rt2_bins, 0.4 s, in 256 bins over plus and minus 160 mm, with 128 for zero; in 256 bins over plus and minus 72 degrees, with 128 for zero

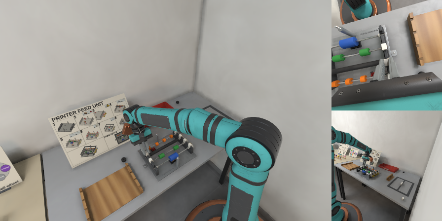R 584 19 83, -39 11 -91, 27 96 0, 13. Camera 143 375 793, 51 -61 -61, -78 -63 -1

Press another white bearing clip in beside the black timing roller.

0 128 128 126 128 128 128 255
